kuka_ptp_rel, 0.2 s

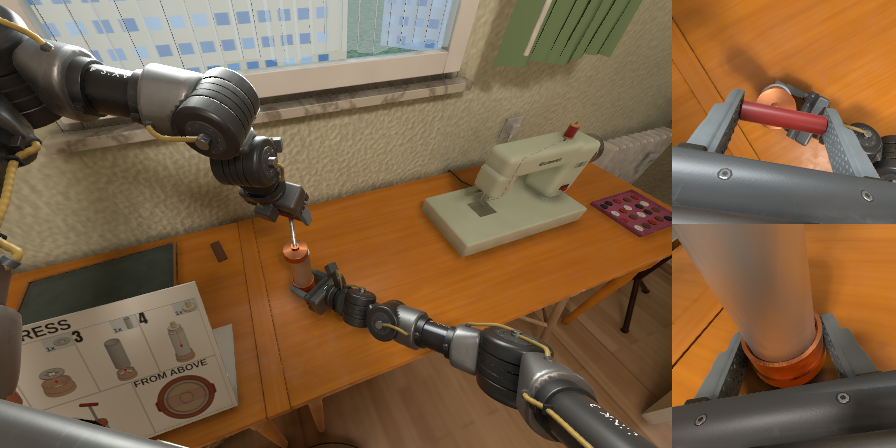R joints 45 1 -91 64 4 -8 -129, 561 194 778, 44 82 -37, 88 -47 0, 64. L joints 113 33 -108 124 -70 -13 -11, 550 194 1051, 43 -8 -90, -19 -98 0, 69. Torso joints 761. Base. Camera 149 17 1460, 69 13 -71, 19 -98 0

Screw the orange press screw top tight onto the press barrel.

R: PTP_REL {A1 -0.01, A2 0.04, A3 -0.01, A4 0.09, A5 0.02, A6 -0.05, A7 -0.02}
R: GRIP(50.1)
L: PTP_REL {A1 -1.02, A2 -0.50, A3 -0.15, A4 -1.97, A5 0.58, A6 -0.47, A7 -1.52}
L: GRIP(58.0)
